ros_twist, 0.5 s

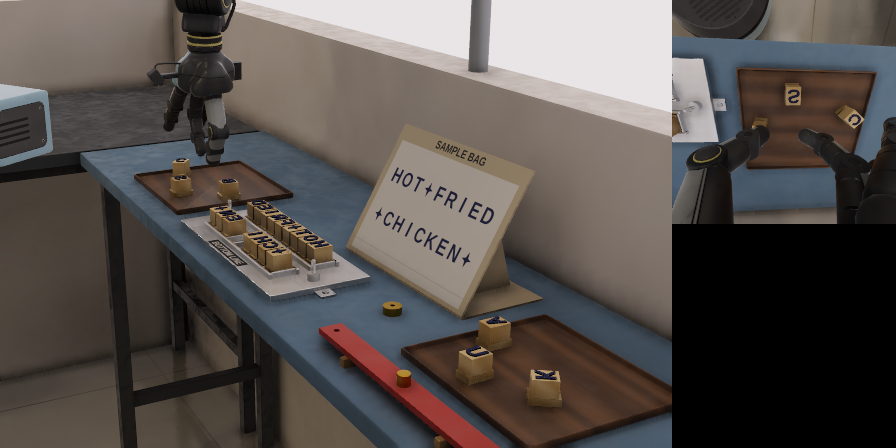R 657 12 90, 3 5 -100, 55 83 6, 38, tips 0 -32 176, 30 124 157, 0 29 178, -30 125 157. Camera -700 -1039 535, 82 47 -33, 50 -87 0

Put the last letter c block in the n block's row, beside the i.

twist: {linear: {x: 0.103, y: 0.181, z: -0.008}, angular: {x: -0.01, y: 0.03, z: -1.08}}
gripper: {position: 0.038}
thumb: {thumb_x: 0.000, thumb_y: 0.000, thumb_z: 0.000}
index: {index_x: 0.000, index_y: 0.000, index_z: 0.000}
middle: {middle_x: 0.000, middle_y: 0.000, middle_z: 0.000}
ring: {ring_x: 0.000, ring_y: 0.000, ring_z: 0.000}
